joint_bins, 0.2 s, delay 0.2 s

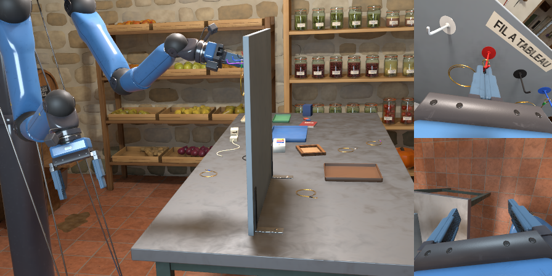R joints 42 1 114 3 -95 -146, 403 -491 982, 29 -20 -94, -93 -28 -23, 94. L joints -31 36 85 -40 -56 -122, 751 -53 1247, 96 4 -26, 14 -92 38, 4. Torso joints 785. Base. Camera 1017 -1584 1394, -24 94 -24, 97 24 -5

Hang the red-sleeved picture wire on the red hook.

128 128 128 128 128 128 255 128 128 129 128 128 128 70 128 128 128 128
